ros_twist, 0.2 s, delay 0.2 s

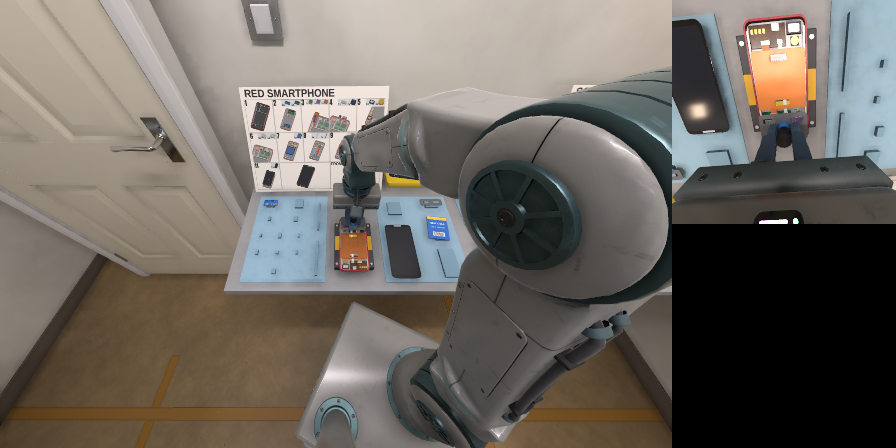R 340 298 51, 0 0 -100, -44 90 0, 19. Base. Head 26 55. Camera -12 182 553, 52 25 -82, 44 -90 0

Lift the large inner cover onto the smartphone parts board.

twist: {linear: {x: 0.067, y: -0.046, z: 0.026}, angular: {x: 0.00, y: 0.00, z: 0.00}}
gripper: {position: 0.000}
cmd_vel: {linear: {x: 0.000, y: 0.000}, angular: {z: 0.00}}
head: {pan: 0.00, tilt: 0.00}
